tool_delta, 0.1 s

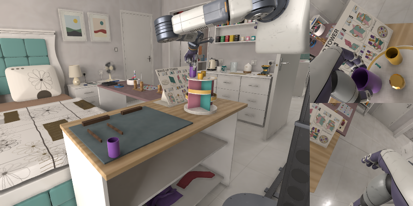R 728 -140 1246, 0 100 0, -51 0 86, 96, tips 15 -12 123, 21 106 124, 4 106 125, -13 107 122, -28 104 102. L 252 120 1177, 2 100 1, 2 1 -100, 39, tips 15 -19 124, 24 -72 126, 6 -73 125, -10 -43 56, -22 -41 51. Base. Camera 403, -1 29 96, 100 3 0

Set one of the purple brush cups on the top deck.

R500500500 L499500504500500500485t501487498i499507499m500506498r500500500l501500500 B500500500
